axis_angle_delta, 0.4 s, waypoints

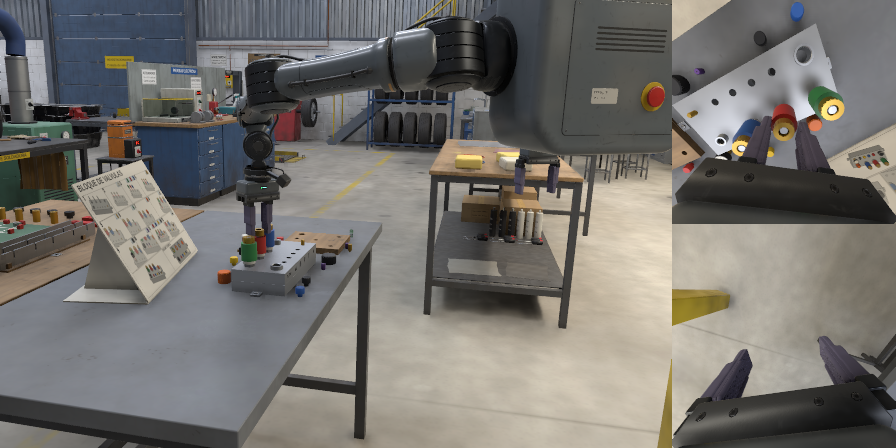R 518 -289 205, 0 0 -100, 0 100 0, 94. L 526 492 130, 0 0 -100, -40 92 0, 35. Base. Camera -891 730 485, 93 -29 -23, -29 -96 2

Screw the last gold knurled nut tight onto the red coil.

right position: 0.0 0.0 0.0
left position: 0.0 0.0 -0.1; rotation: -0.03 0.02 -1.00 13.5; gripper: 1.6
base: 0.0 0.0 0.0
